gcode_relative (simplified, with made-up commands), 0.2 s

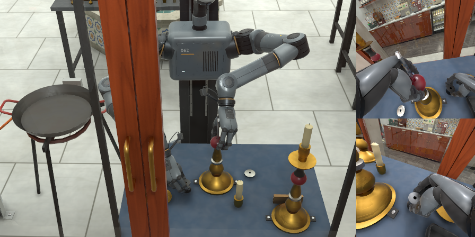R 674 -70 31, -3 47 -88, 100 8 1, 17, tips 16 28 123, 25 63 125, 6 60 124, -13 41 58. L 634 54 220, 11 -30 -95, -94 -35 0, 46, tips 17 -13 124, 26 -76 125, 6 -76 124, -14 -43 57. Base. Camera 1890 -47 1314, -79 -3 -61, -1 100 -3

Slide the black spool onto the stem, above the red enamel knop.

T1 G91 G1 X0.2 Y0.0 Z5.6 A0.0 B0.0 C0.0 S2.2
T2 G91 G1 X0.3 Y0.4 Z0.2 A0.0 B0.0 C0.0 S31.6
T2 M100 (thumb) -0.6 8.9 1.5
T2 M100 (index) 0.0 -4.1 0.6
T2 M100 (middle) 0.0 -4.4 1.8
